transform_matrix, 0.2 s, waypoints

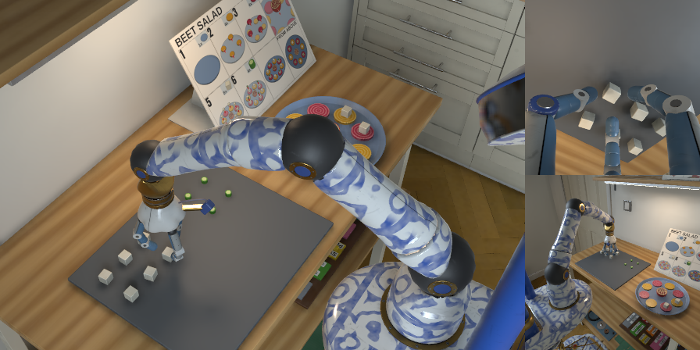R 558 158 60, 0 0 -100, -14 99 0, 43, tips 0 -29 146, 26 15 147, -26 15 147. Base. Camera -30 672 1127, 38 -55 -75, -82 -57 0
matrix: -0.990 -0.142 -0.005 0.558 -0.142 0.990 0.000 0.158 0.005 0.001 -1.000 0.060; gripper: 0.043; thumb: 0.000 -0.029 0.146; index: 0.026 0.015 0.147; middle: -0.026 0.015 0.147
base: 0.000 0.000 0.000

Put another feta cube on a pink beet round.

matrix: -0.991 -0.134 -0.004 0.559 -0.134 0.991 0.001 0.158 0.004 0.002 -1.000 0.055; gripper: 0.041; thumb: 0.000 -0.027 0.147; index: 0.023 0.013 0.147; middle: -0.023 0.013 0.147
base: 0.000 0.000 -0.001
